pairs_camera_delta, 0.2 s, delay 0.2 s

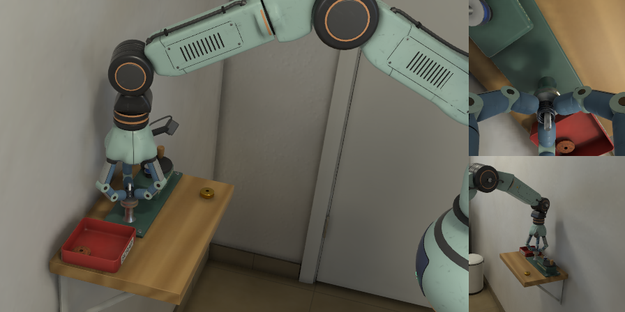R -189 72 1269, -9 86 50, 23 51 -83, 18, tips 0 -18 132, 15 8 131, -15 8 131. Camera 780, 9 -86 -51

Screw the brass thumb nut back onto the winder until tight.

position x=+1 y=-13 z=-8 grip=+11 thumb thumb_x=+0 thumb_y=-5 thumb_z=+1 index index_x=+5 index_y=+4 index_z=+1 middle middle_x=-5 middle_y=+2 middle_z=+1
